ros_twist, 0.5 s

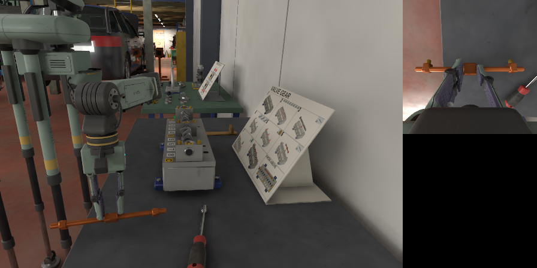R 451 -601 60, 2 -8 -100, 99 17 1, 29. Base. Camera 612 -1132 418, 8 94 -33, 100 -8 2

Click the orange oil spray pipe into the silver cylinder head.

twist: {linear: {x: -0.018, y: 0.005, z: -0.005}, angular: {x: -0.51, y: -0.26, z: 1.12}}
gripper: {position: 0.019}
cmd_vel: {linear: {x: 0.000, y: 0.000}, angular: {z: 0.000}}
